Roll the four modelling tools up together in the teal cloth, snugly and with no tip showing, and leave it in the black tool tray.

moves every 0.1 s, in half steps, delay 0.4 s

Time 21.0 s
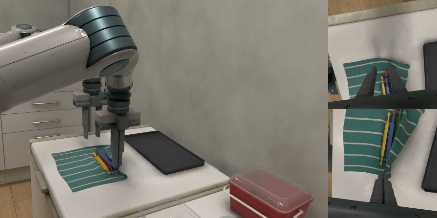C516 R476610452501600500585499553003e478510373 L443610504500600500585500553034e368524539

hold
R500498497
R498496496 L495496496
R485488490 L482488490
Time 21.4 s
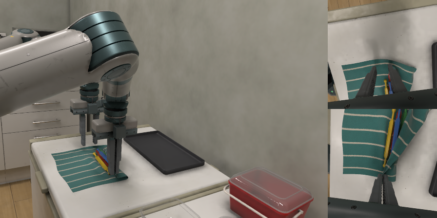C516 R474615451500600500585500553020e479512373 L442615503500600500585500553034e368528540

R467478480 L464478480
R442470467 L442470467
R424470454 L422470456
R413476445 L412476446
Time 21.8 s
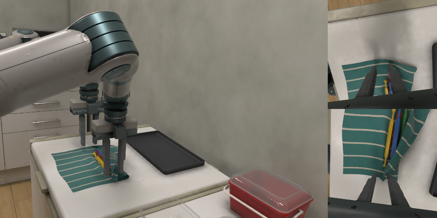C516 R474615451500600500585500553035e479512373 L441615503500600500585500553034e368529540

R411482444e480454486 L410484445e454502505
R425488452 L423490451
R441494461 L441492461
R465496476 L464496475
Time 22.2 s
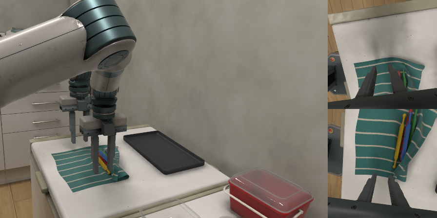C516 R465611446500600501585499553035e478506371 L432611498500600500585499553034e362528541

hold
L494498495
hold
hold
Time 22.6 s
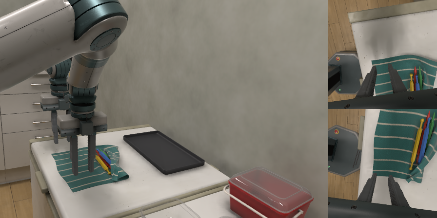C516 R453610438500600500585499553035e474499368 L420609490501600500585499553034e355529542

L522498508500508500500
L547498519500514500500
L581498531500524500500
R500500497 L603500542500530500500e566484490
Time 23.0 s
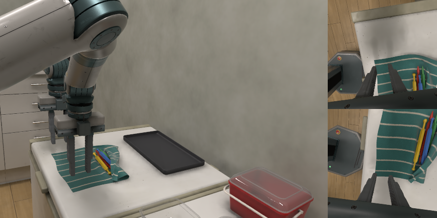C516 R452609438500600500585500553035e474498368 L419610489500600500584500553034e354529542

L618500550501534498500
L624500552501536498500
L625498550501538498500
L624500552501538498500e590498477
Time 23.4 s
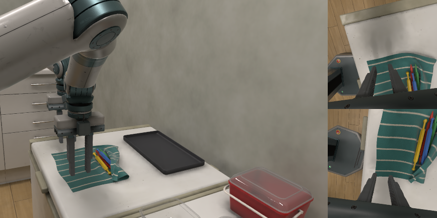C516 R452609438500600500585500553035e474498368 L427610493500600500589501546034e358528542

L612516547501534498500e585504477
L597534540501528498500
L562548526503518497500
L532556514
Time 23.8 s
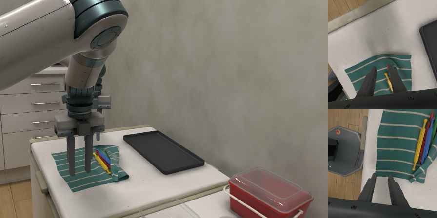C516 R452610437500600500585500553035e474498368 L447610502499600499596501526034e371526539

L510552503
L501542498
L500528497
L497516497500500500494
